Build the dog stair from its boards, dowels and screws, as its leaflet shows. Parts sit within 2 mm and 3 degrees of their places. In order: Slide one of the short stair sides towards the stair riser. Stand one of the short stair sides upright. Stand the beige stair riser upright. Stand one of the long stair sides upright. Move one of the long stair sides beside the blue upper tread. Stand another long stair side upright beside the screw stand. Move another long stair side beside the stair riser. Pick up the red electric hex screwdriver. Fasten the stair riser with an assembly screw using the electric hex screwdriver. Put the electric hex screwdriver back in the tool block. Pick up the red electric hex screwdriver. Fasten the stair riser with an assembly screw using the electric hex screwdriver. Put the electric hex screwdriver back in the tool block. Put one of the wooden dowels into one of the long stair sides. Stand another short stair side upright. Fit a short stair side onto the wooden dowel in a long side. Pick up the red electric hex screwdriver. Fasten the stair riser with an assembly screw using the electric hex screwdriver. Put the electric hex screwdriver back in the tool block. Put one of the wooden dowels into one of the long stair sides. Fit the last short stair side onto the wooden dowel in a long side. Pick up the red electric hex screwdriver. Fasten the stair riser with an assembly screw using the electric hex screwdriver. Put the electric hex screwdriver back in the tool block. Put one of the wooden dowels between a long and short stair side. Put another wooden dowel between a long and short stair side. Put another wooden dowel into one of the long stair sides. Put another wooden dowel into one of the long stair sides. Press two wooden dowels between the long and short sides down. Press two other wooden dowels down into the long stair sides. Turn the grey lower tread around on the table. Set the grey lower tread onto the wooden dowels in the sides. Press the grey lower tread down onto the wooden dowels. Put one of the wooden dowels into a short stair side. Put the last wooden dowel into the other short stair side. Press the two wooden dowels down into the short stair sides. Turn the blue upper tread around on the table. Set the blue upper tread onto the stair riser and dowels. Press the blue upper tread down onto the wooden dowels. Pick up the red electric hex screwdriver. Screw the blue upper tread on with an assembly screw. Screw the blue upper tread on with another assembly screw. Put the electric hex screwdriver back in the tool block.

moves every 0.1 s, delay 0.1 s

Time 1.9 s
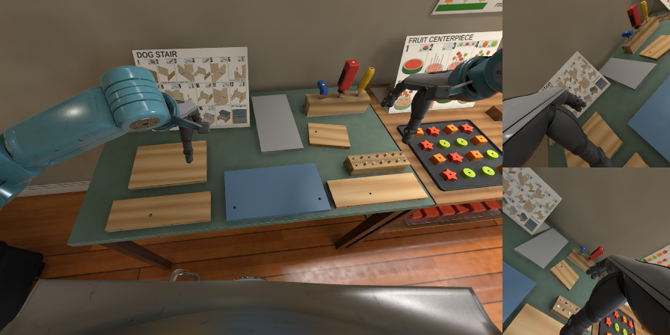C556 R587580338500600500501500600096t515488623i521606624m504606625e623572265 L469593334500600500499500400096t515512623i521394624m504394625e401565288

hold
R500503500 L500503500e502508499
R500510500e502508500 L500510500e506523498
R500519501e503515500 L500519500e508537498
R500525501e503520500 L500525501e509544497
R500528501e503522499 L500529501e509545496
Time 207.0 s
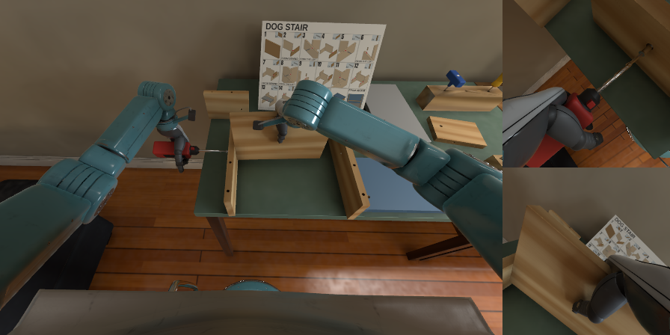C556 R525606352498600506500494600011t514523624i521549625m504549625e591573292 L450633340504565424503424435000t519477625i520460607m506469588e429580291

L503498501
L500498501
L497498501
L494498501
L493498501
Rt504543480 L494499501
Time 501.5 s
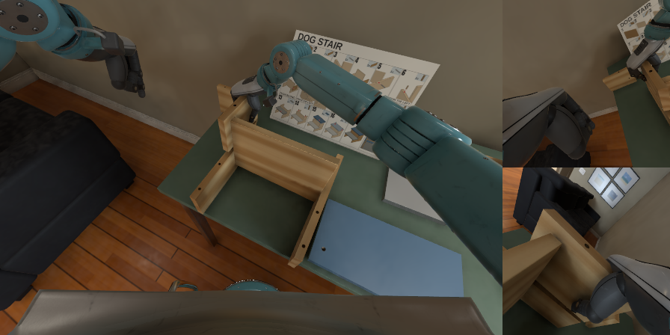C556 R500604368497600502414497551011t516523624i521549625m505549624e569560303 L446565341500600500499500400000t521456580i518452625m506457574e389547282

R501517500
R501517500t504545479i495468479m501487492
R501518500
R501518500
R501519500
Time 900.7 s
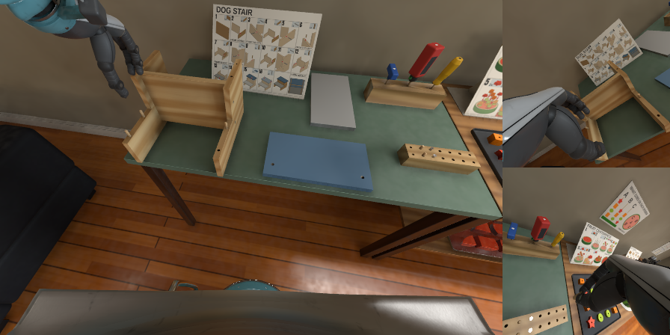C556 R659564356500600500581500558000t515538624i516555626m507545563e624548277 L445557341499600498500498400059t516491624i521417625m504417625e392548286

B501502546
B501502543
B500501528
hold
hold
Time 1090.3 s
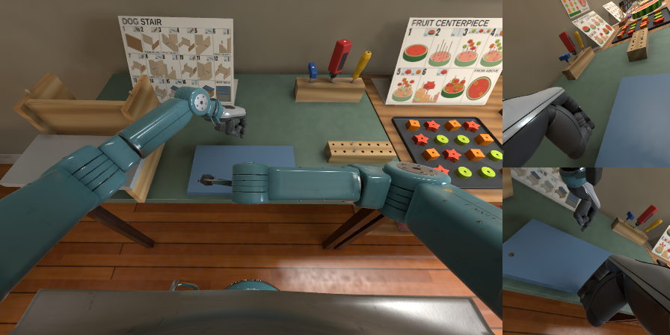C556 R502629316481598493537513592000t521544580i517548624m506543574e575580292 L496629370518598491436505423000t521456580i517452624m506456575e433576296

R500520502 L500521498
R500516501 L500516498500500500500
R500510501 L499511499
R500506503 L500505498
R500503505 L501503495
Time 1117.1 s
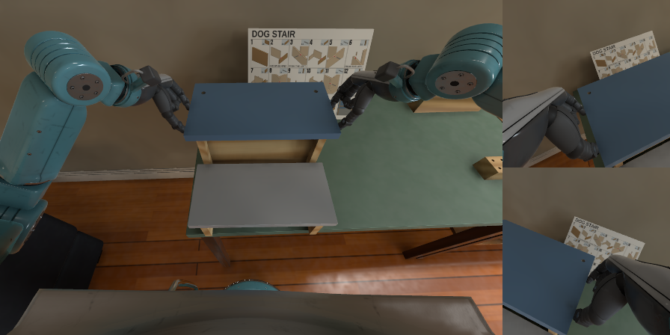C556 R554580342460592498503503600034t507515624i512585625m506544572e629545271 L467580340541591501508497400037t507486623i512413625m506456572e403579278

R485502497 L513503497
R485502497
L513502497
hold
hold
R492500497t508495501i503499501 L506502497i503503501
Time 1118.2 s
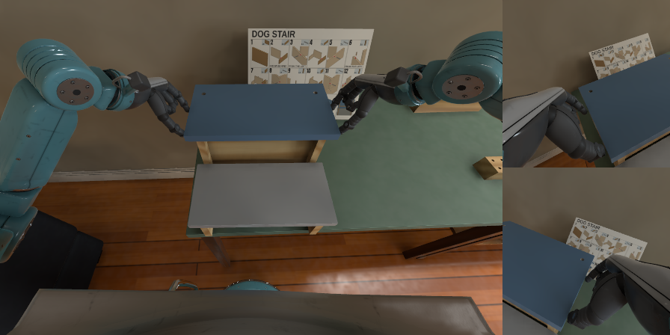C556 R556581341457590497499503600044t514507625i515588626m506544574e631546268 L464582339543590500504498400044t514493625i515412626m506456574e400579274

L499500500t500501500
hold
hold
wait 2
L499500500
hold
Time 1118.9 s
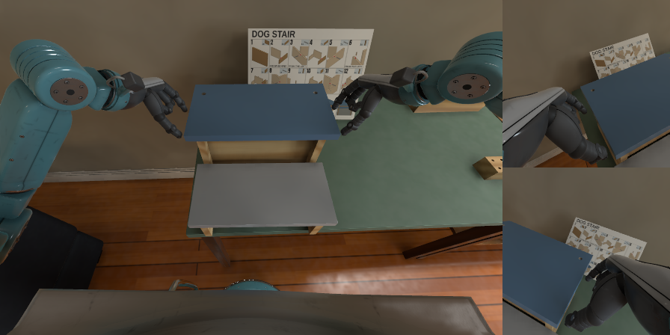C556 R557581341457590497498503600048t515504625i515590626m506544574e631545268 L463582339544590500504498400047t515496625i515411626m506456574e399579273

hold
hold
R500490500 L500490500
R500481500 L500481500
R500475500 L500475500
R500475500 L500475500
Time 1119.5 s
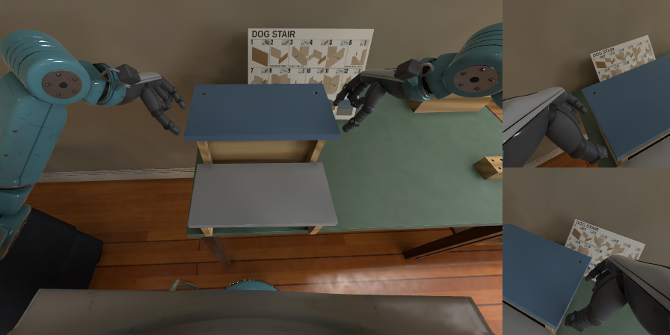C556 R557576341457590497498503600048t515504625i515590626m506544574e631543268 L463577339543590500504498400047t515496625i515411626m506456574e399576276

R500478500 L500477500
R500482500 L500482500
R500490500 L500490500
R500496500
R500500500
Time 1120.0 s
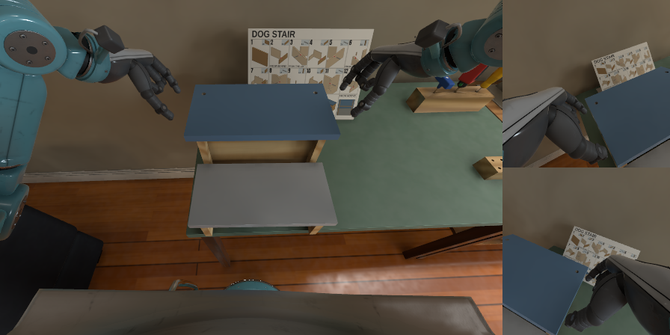C556 R557567341457590497498502600048t515504625i515590626m506544574e631541269 L463568339543590500504498400047t515496625i515411626m506456574e400573280

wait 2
Li500499500m500500501
Lt500504500i501495500m500499511
Lt500510500i504489500m498487534
Lt500514499i505486499m498457547
Lt500512498i505489498m498443537
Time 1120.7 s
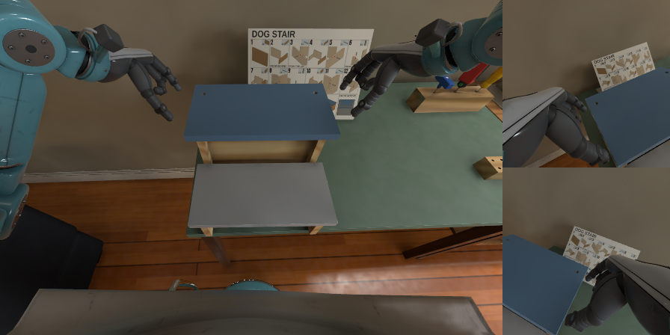C556 R557567341457590497498503600048t515504625i515590626m506544574e631541269 L463568339544590500504498400061t515503625i517402626m505451599e400573280

Lm500452516
Lm500475502
Lm500490499
hold
hold
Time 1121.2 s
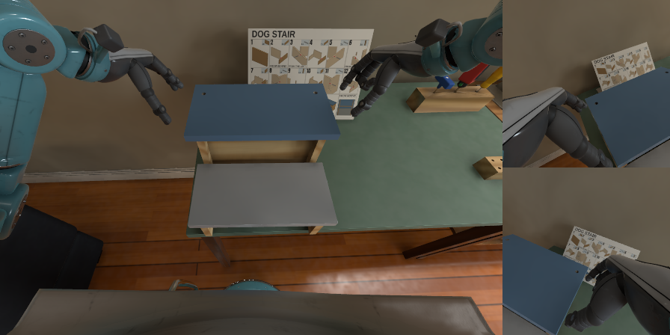C556 R557567341457590497498503600048t515504625i515590626m506544574e631541269 L463568339544590500504498400096t515512623i521398625m504395625e400573280

Rt500498500i501503500m500500506
Rt500492500i503509500m499504525
Rt500487499i505513499m498528544
Rt500487498i505512498m498552541
Rm499552524
Rm500536507
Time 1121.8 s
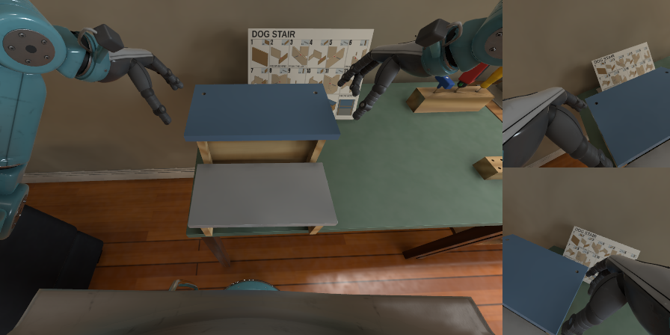C556 R557567341457590497498503600078t515492624i520602625m504568619e631541269 L463568339543590500504498400096t515512623i521398625m504394625e400573280

Rm500518501
Rt500499500
hold
Rt500504501i500497501m500500499 Lt500496501i500499499m500502500
R496500501501496497500t500510502i500490502m500495500 L504499502501504503500t500489502i500503500m500506501
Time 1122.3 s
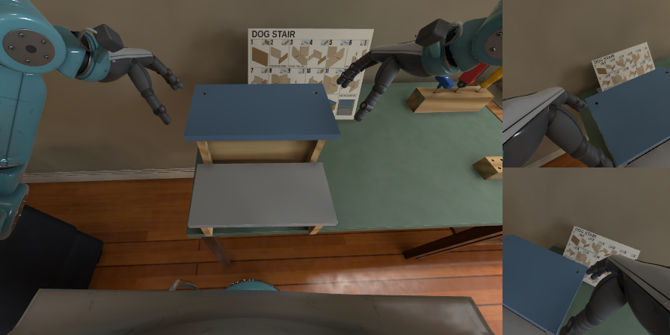C556 R557567341457590497498503600096t515488623i521605624m504606626e631541269 L463568339543590500504498400096t515512623i521398625m504394625e400573280

R492499503503490492500 L509499504502510508500i500502500
R488499505504487489500t500507500m500495500 L513499505503513512500t500492501i500499499m500505500
R487499505504486488500t500504500i500496500m500496500e488494518 L513499505504514512500t500495500m500504500
R487499505504486488500t500504500i500497500m500496500 L513498505504514512500i500496498m500504500
R488499504504486488500t500505500i500497500m500495500 L513498505504515512500t500496500i500493498m500505500
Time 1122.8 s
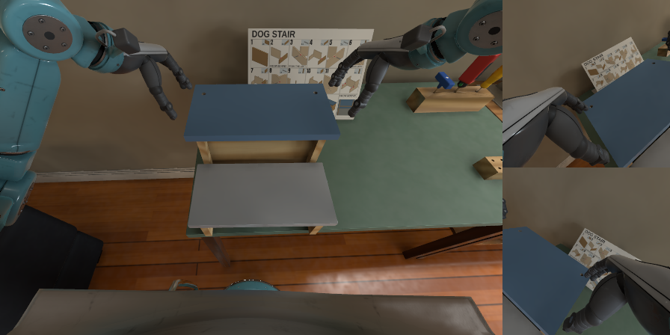C556 R553567343471595495482499598083t515499624i521595626m504600625e627540275 L467568341530595497488501401082t515500625i521405627m504401625e403569286

R488501504504486488500t500505500i500497500m500495500 L514499505504515512500t500496500i500491498m500504500
R488502504504486488500t500504500i500497500m500495500 L513501505504514512500t500496500m500505500
R488505504504486488500t500504500i500497500m500495500 L512504504503513512500t500496500m500505500
R489508503504487489500t500504500i500497500m500495500 L512508504503513511500t500496500m500505500
R492511502503491493500t500504500i500497500m500495500 L509510503502509508500t500496500m500505500
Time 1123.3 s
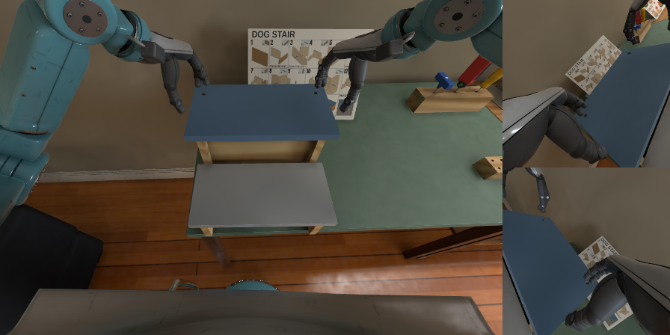C556 R548568345493600498457499591071t515505624i521590626m504592625e620539284 L473568343507600498462501407078t515495625i521396625m504408626e409564293

R496510501501496497500t500504500i500497500m500495500 L504510501502505504500t500496500m500505500
R499509500t500504500i500496500m500495500 L501509500t500497500m500505500
R500507500t500504500m500495500 L500508500t500497500m500505500
R500507500t500504500i500496500m500495500 L500507500t500497500m500505500
R500507500t500504500i500496500m500495500 L500507500t500497500m500505500
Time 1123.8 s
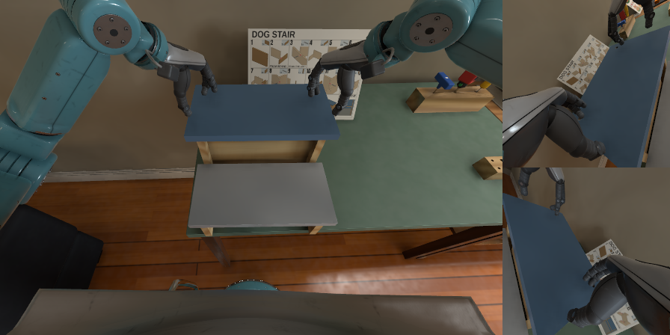C556 R546573346500600500450500587059t515511624i521585626m504585625e618540286 L475573344500600501454500411069t516490625i521396625m504416626e411565293

R500507500t500504500i500496500m500495500 L500507500t500497500m500505500
R500507500t500504500i500496500m500495500 L500507500m500505500
R500505500t500504500i500495500m500495500 L500505500t500497500m500505500
Rt500504500i500495500m500495500 Lm500506500
Rt500504500i500494500m500495500 Lt500498500m500506500
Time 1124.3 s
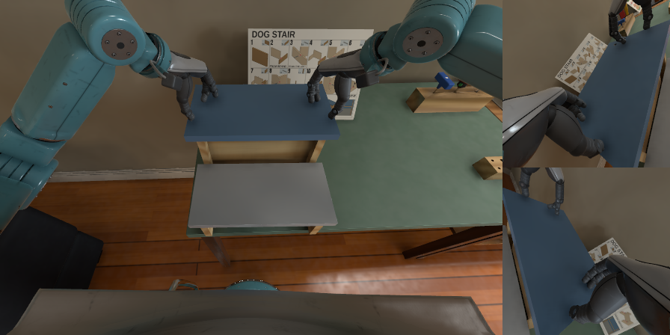C556 R546576345500600500450500587046t515516624i521579626m504577626e618542285 L475576344500600500454500411061t516486625i521396625m504423626e410567292

Rt500504500i500494500m500495500 Lt500498500m500506500
Rt500504500i500494500m500495500 Lt500498500m500506500
Rt500504500i500494500m500495500 Lt500497500m500506500
Rt500504500i500494500m500494500 Lm500506500
Rt500505500i500493500m500494500 Lt500497500m500506500
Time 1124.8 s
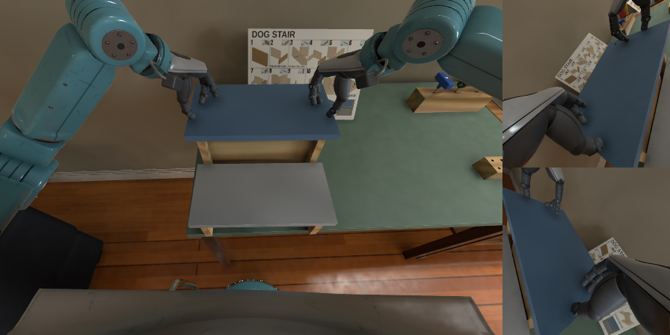C556 R546577345500600500450500587031t516523625i521569626m504568626e618542285 L475576344500600500454500411052t516482625i521396625m504434626e410567292

Rt500505500i500493500m500494500 Lt500497500m500506500
Rt500505500i500493500m500494500 Lm500506500
Rt499505500i500493500m500494500 Lt500497500m500506500
Rt499505500i500493500m500494500 Lt500497500m500506500
Rt500505500i500493500m500494500 Lt500497499m500506499
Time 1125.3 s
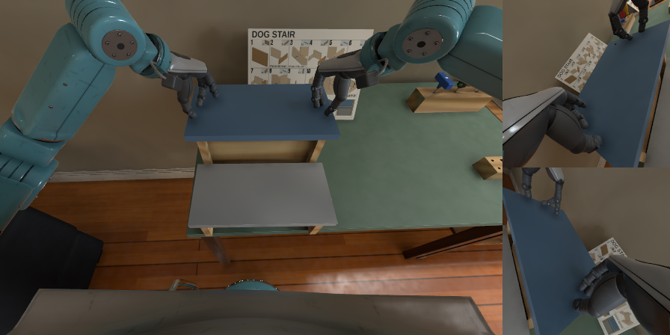C556 R546577346500600500450500587014t515530625i521558626m504559626e618542285 L475576344500600500454500411044t516479625i521396625m504443626e410567292

Rt500505500i500493500m500494500 Lt499497499m500506499
R500502500t500506500m500494500 L500502500t499497500
R500505500t500506500 L500504500m500502500
R500506500t500506499 L500506500
R500507500t500506499 L500506500t500497500
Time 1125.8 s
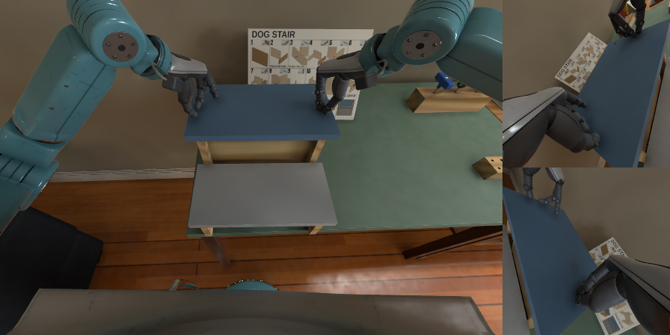C556 R546577346500600500450500587000t515537625i521549625m504551626e619542285 L475577344500600500454500411037t515475624i521396625m504449625e410567292

R500509500t501515494i499492496m500495497 L500508500
R500510501t504532485i498481490m501490494 L500509501t501497500
Rt507544471i497472481m501485490 L500508501t501497500
R501508502t508543471i497472481 L500508502
Rt508541473i497473482 Lt501497500
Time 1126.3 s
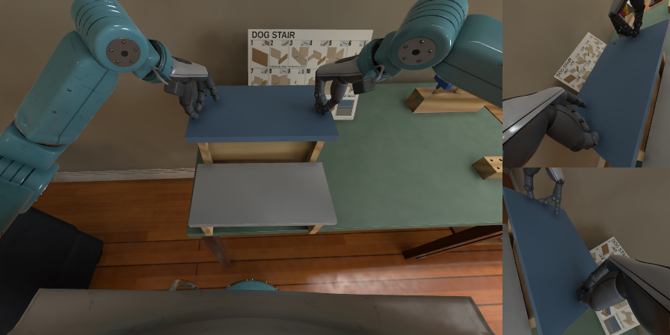C556 R546579346500600500450500587000t514542623i521547624m505547624e619543286 L475579344500600501454501411035t514473624i521396625m504450625e410568292

hold
hold
Lt500496500
R501509501 L500509502
R501512501 L500512502
R501514501 L500515502t501495500
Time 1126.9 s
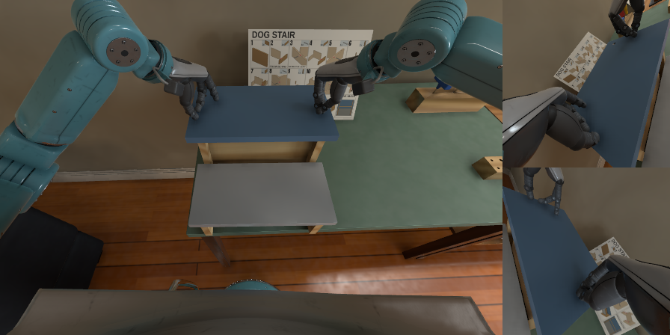C556 R546579346499600501450499587000t513545622i521546624m505547624e619544286 L475579344500600500454500411035t514473625i521396625m504450625e410568292

R501516501 L500516502
R501518501 L500517502
R501519501 L500519502
R501521501 Lt501495499
R501522501 L500520504t501496500
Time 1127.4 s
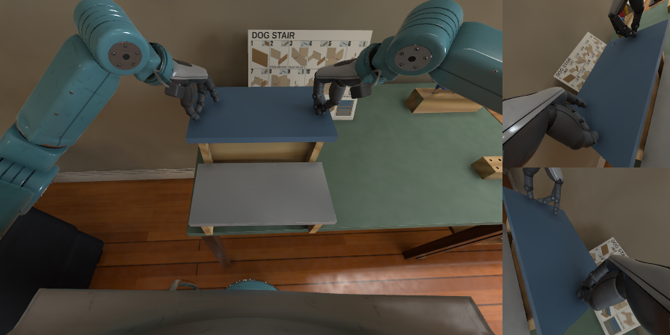C556 R546580347499600502450498587000t513545622i521545623m505547623e619544286 L475580345500600501454501411033t514471625i521396625m504450625e410569292

R501523501 L501520504
L501520504
R501523501
L500521504
Lt502496500
R501524501
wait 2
Lt502496499i500506502m500501500
R501525501 L500522504t503481494i500516504m500506497
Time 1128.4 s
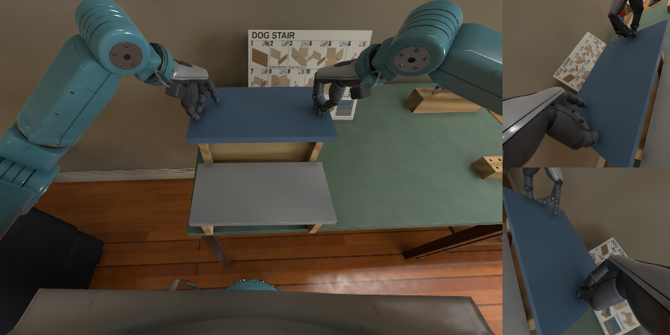C556 R546580347498600502450497587000t513545622i521545623m504547623e619545286 L475580345500600500454500411033t513471625i521396625m504450625e410569292

R501526501 L500523504t506465484i499528503m501511493
R501527501 L500523505t508455475i499534500m501514491
R500503505499500500500 L500502505t506467480
L498502502t501488493i500526498m500506497
Rm501487492 L498504501496500502500t499502505i500521497m500501500
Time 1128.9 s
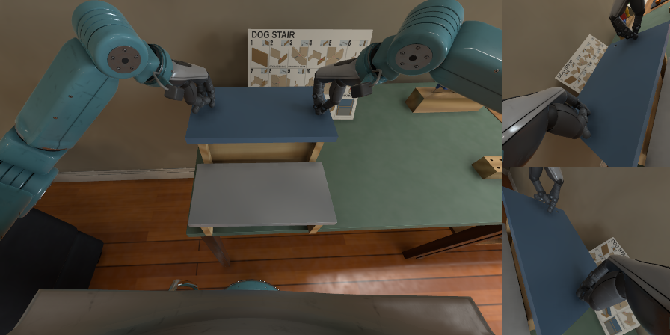C556 R546580347498600502450498587000t513546622i521545623m504548623e619544284 L475579344502600502454503411000t520431605i520426628m505464616e409568290

Lt499492501i500522492
Lt500490498i500521491
Lt500489496
R501499500t509536476i497476484m501487492 L500499500t500495498i500516495m500499501
R501488500t507529481i498481488m501491494 L500488500t495531517i500504500m499486508
